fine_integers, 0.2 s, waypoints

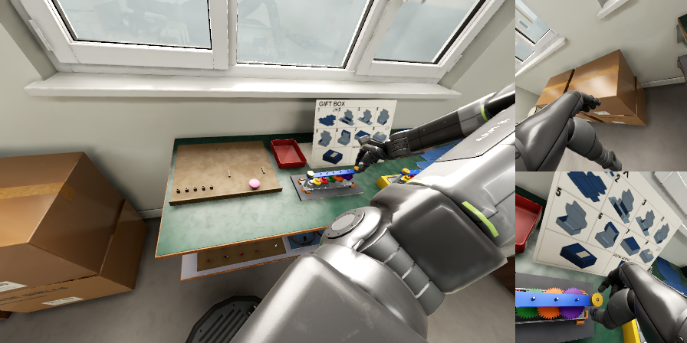R 138 -732 104, 0 1 -100, 51 -86 -1, 16, tips 15 25 124, 15 69 125, 6 44 69, -10 40 61, -22 39 55. L 450 241 248, 0 0 -100, -100 0 0, 96, tips 15 12 123, 21 -106 124, 4 -106 125, -13 -107 122, -28 -104 102. Base. Head -46 41. Camera 121 -61 559, 42 -54 -73, -71 -70 10
13766,-73213,10381,-30215,-8327,-20,1638,1512,2475,12407,1536,6863,12482,638,4363,6851,-975,4036,6103,-2161,3879,5465,45023,24123,24828,22204,-22210,-9,9600,1504,1199,12308,2111,-10566,12423,397,-10620,12530,-1255,-10691,12154,-2815,-10438,10221,0,0,0,-7977,7213

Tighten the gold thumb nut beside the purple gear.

13779,-73369,10311,-27197,-15660,-26,1607,1523,2449,12410,1532,6844,12477,638,4360,7060,-979,4076,6336,-2153,3903,5591,44983,24120,24853,22211,-22209,-14,9600,1504,1199,12309,2110,-10566,12423,397,-10620,12530,-1255,-10691,12154,-2815,-10438,10221,-1,1,-1,-7970,7207
